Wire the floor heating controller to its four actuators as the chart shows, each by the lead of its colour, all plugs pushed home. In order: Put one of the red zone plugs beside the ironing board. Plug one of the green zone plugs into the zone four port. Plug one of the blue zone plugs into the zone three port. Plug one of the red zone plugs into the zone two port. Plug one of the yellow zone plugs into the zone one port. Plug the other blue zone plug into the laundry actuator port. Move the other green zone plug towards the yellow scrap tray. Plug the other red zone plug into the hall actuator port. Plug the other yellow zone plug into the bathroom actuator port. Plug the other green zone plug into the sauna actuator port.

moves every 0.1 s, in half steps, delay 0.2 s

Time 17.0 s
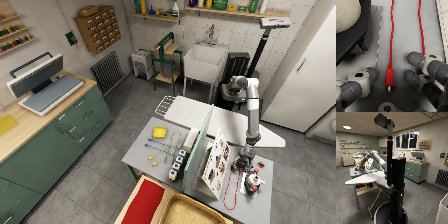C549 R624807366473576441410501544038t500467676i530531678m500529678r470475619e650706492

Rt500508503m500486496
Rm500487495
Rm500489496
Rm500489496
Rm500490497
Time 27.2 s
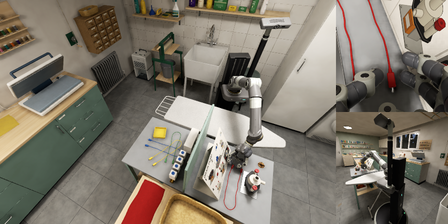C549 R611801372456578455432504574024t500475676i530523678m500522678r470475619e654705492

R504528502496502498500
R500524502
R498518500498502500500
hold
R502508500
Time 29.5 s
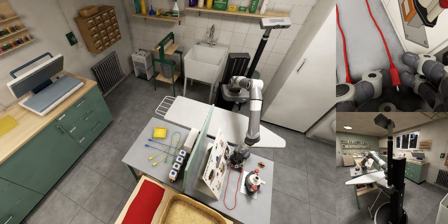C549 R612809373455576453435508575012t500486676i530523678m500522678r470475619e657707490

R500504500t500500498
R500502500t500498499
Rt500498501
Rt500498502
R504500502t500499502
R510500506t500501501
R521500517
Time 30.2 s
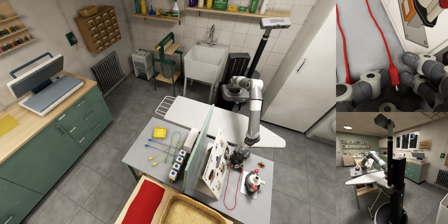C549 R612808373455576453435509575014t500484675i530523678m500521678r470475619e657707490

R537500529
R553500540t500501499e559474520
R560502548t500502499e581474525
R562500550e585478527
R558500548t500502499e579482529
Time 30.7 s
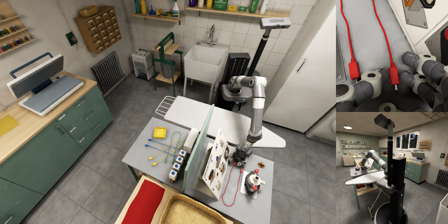C549 R619808379456576452434509575013t500485676i530523678m500521678r470475619e665702494

R549498540e563488526
R537496529e547490522
R525488521t500500499e533492519
R517480515e525490519
R514470511t500499500e517486519
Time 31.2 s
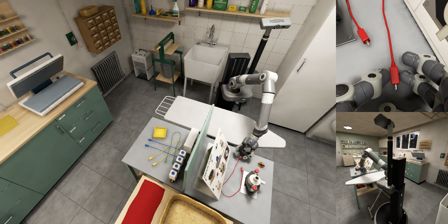C549 R634808391456576452434509575012t500486675i530523678m500521678r470475619e685697502

R508462506t500499501e511484518
R504462504e509486518
R504464502e505488516
R504474500
R500488500
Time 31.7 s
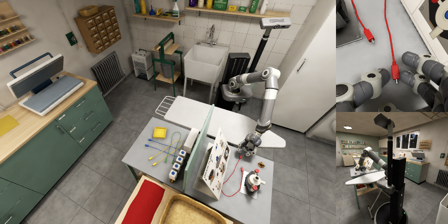C549 R637799394456576452435509575013t500485676i530523678m500521678r470475619e690694507

R498498500
hold
hold
Rt500496502i500505502m500503501r500502508
Rt500479507i500523505m500520505r500521539
Rt500455508i500558503m500541505r500579562
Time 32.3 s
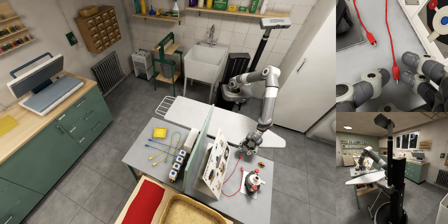C549 R638796394456576453435509575013t500485676i530523678m500521678r470475619e690692509

Rt500435501i500580488m500559500r500629538
Rt500441494i500569480m500547495r500627499
Rt500462493m500531494r500581475
Rt500480494i500517489
Rt500489496i500513489r500510491
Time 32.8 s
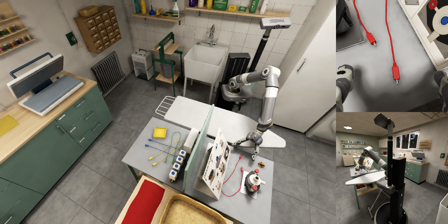C549 R638796394456576453435509575137t500421681i530607670m500581681r470606671e690692509

Rt500494497i500510492
Rt500506499m500492500r500502498
R500500500502502500500t500511500m500488500
Rt500511499m500490499
R500502500502502502500t500509499m500491499
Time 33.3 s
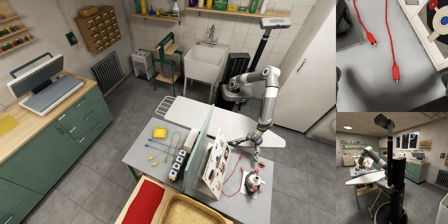C549 R638796394456576453435509575152t500409676i530625657m500588679r470624657e690692509

R498502500502502502500t500507499m500490499
R500502498502504500500t500507500m500488500
R500502500502504500500t500507500m500488500
R500500500502502502500t500507500m500488500
R500500500502502502500t500507500m500488500
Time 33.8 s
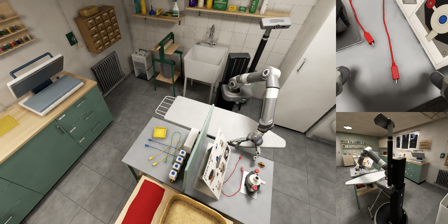C549 R638796394454577456437507577119t500425676i530625657m500568678r470625656e690694508

R500500500502504500500t500508499m500488500
Rt500508500m500488500
R500502500502502502500t500509500m500488495
R498502500502504502500t500509500m500488490
R500502498t500510500m500487483
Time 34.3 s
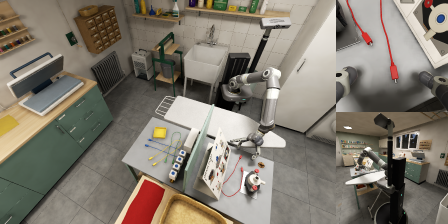C549 R637796394452577458439505579091t500436676i530625657m500550678r470625656e691695507

R500502500502502500500t500510500m500489487
R500500500502504502500t500510499m500490492
R500500498504504502500t500511493m500490498
R502502500504504502500t500512488m500494499
R498502500504506502500t500512484m500495500
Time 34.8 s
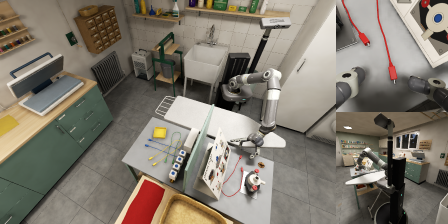C549 R637797394449577461442502581058t500449676i530625657m500531660r470625656e692697505

Rt500512487m500497500
R500502500504504500500t500509492
R500502500504506500500t500507497
R500502500504506502500t500505500
R500502500504504502500t500505501
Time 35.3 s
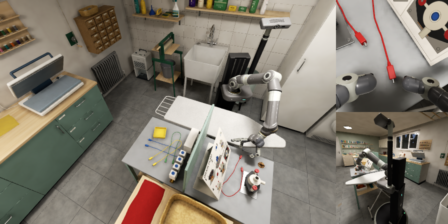C549 R637797394447578467445499584033t500468657i530625657m500524660r470625656e693699503

R500500498502504502500m500498499r500499501
R498502500502506502500t500504499i500498502m500495498r500496504
R500502500504506502500t500500499i500499500m500499500r500500501
R500500498504504502500t500501500i500500499m500502501
R498502500504504502500i500502498
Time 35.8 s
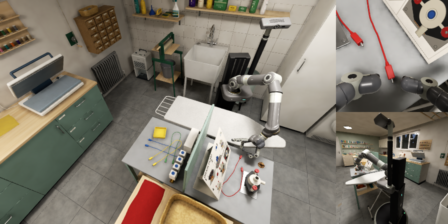C549 R637798394444578472450495586024t500474657i530624658m500521659r470623658e694702501

R498502500504504500500i500503497r500501499
R498500500502504500500i500503497
R498500500502504500500i500505496
R500502500502502502500i500505496
R500502500502502502500
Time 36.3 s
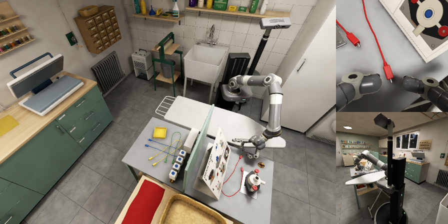C549 R637798394442578476453492588026t500474658i530620661m500523660r470623658e694705499

R500500500502502500500
R500500500502502500500i500501499
R500500500502502500500
R500500498502502500500
R498502500502502500500
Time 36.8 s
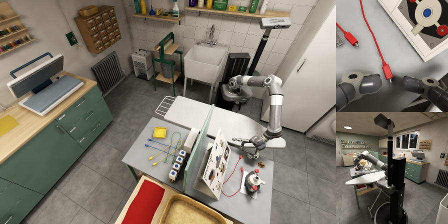C549 R637799394441578479455490589026t500474658i530625657m500523660r470623658e694706498

R500502500502502502500
R500500500502502502500
R500500500502504500500
R498502500502504500500
R500502498502502500500
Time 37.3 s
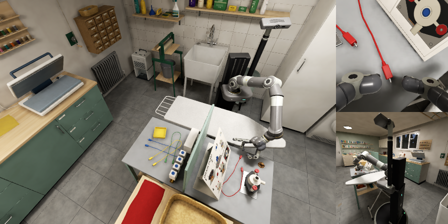C549 R637799394440578482457487589026t500474658i530625657m500523660r470623658e695708497

hold
hold
hold
R490516498t500498500m500502500
R480532493502498500500
R478538493
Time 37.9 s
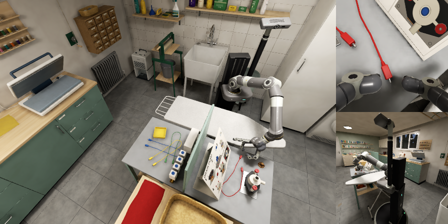C549 R637799394440578484458487590026t500474658i530625657m500523660r470623658e694709496

R484536495500496500500
R492532498
R494528498
R494524500
R498520500
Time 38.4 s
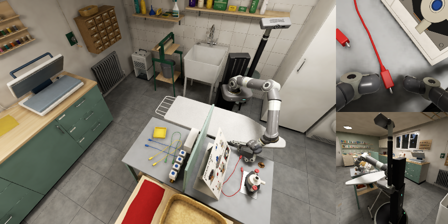C549 R633809392440578483456485589030t500472658i530625657m500525660r470623658e693714492

R500510500
hold
R500506502t500499502
hold
Rt500504502m500496500
Rt500504501m500495500
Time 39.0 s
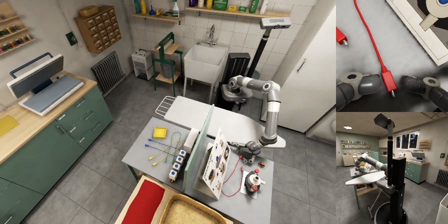C549 R632812392440578483456486589029t500473657i530625657m500525660r470623658e693716491

Rt500504501m500495500
Rt500503501m500495500
Rm500495500
Rt500502501m500495500
Rt500503500m500495500
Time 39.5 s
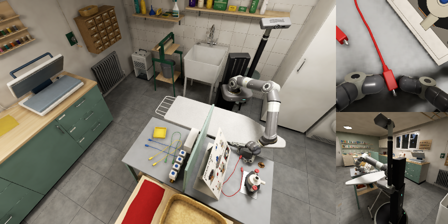C549 R632812392440578482456486589019t500477658i530625657m500519660r470623658e693716491

Rt500504500m500495500
Rt500501500m500499500
Ri500499501m500498498r500501499
Rt500501499i500495504m500495497r500497502
Rt500502498i500493506m500494496r500493506
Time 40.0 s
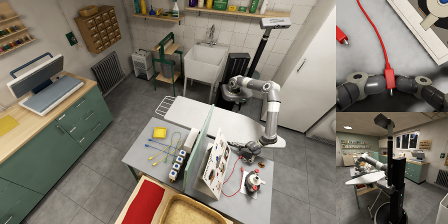C549 R632812392440578483456486589012t500480658i530625657m500515661r470623658e693716491

Rt500504499i500493506m500493498r500491507
R500502502i500492506r500493505
R500500502i500492506m500495498r500494504
Rt500504499i500492506m500494498r500493504
R498500502i500492505m500494497r500493505
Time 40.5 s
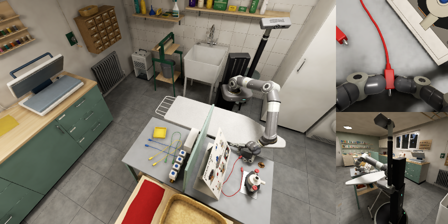C549 R632812392440578483456486589010t500480657i530615665m500513660r470612667e693716491

Ri500492505r500492505
R498498502
R500492500t500503499i500494503m500496499r500499500
R500484498i500496502m500495498r500499500
R500470498t500504498i500496502r500498501
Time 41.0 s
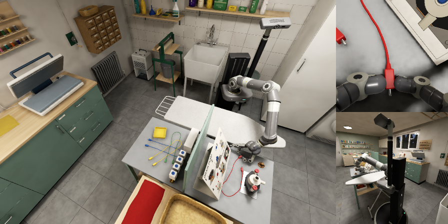C549 R632812392440578483457486589009t500480658i530605672m500513660r470605672e693716491

R500460500t500503499i500497501m500497498r500497502
R500456500t500502499i500501499m500498499r500499500
R500458500i500505497r500502498
R500474500i500508496r500505497
Ri500507496r500506497
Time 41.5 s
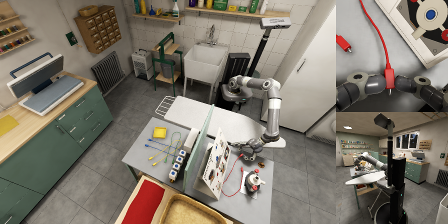C549 R632802392440578483456486589010t500480658i530600674m500513660r470602673e692712493

hold
hold
Ri500502499r500502498
R500490500498496502500t500503499i500499500m500495498r500501499
R500468500496492502500i500496502r500498501
R502438502494486500500t500504498i500493504m500494497r500494503
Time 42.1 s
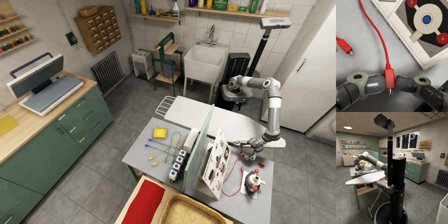C549 R632800392440578483456486589010t500480658i530609669m500513660r470609669e692710494

R502410502492478500500i500494504r500493504e484428551
R502394504490474500500t500505498i500493504m500493497r500493504e476418565
R502386506488474500500i500494503m500492496r500493504
R504384508488474498500t500506497i500495502m500491496r500494503
R504384510490474498500t500507496i500496502m500490495r500495502
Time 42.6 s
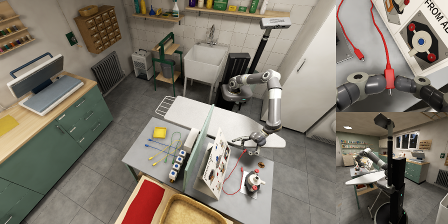C549 R632781392444576468442491581009t500480658i530601673m500513660r470603672e689695505

R501384514490474500500
R505386518490474500500t500508496m500489494r500498501
R509388526492476500500
R509390532494478500500i500499500
R511390536494478500500
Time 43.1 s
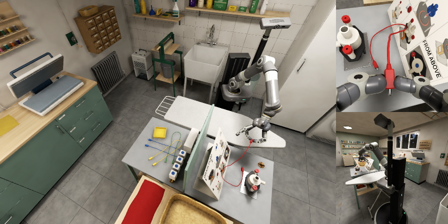C549 R634749395455572447423499564009t500481658i530595676m500512660r470596676e679677527

R510392542496478502500
R512394548496480502500
R514396551496480502500
R516398555498482502500
R516400557498484502500
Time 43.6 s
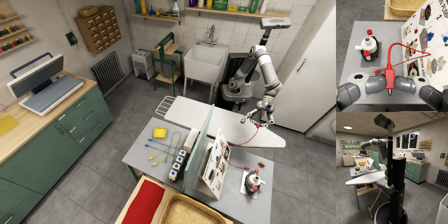C549 R637718406467568435411501546008t500481658i530594676m500512660r470595676e667667549

R516402559498484502500
R518406563500484502500
R520406565500484502500
R520406565500486500500
R520406567502486500500
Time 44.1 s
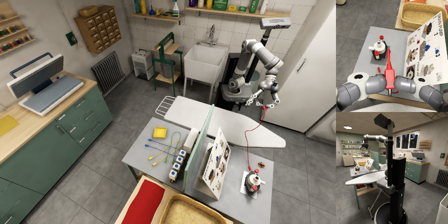C549 R642690422477566428405500530008t500481658i530594676m500512660r470595676e657665569

R522408567502488500500
R524410567502488500500
R521410569502488498500
R521410569502490498500
R520414567504490500500
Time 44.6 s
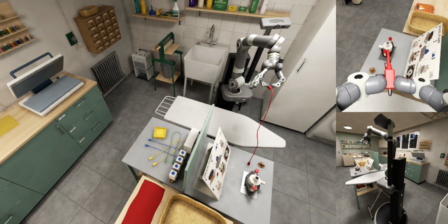C549 R647667439485565426402499519008t500481658i530594676m500512660r470595676e651665580

R520426557504490498500
R517446541502494498500
R511466524502496500500
R508486508
hold
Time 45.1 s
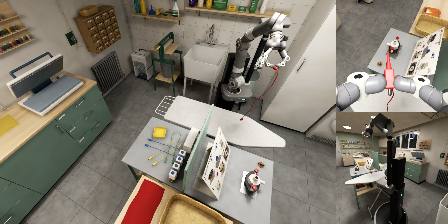C549 R653643458494566425400500508008t500481658i530594676m500512660r470595676e651665581

Rt500506497m500493497r500499500
Rt500504498m500496499
Ri500501500r500501499
Ri500502499r500502499
Ri500502499r500503499 B499500496
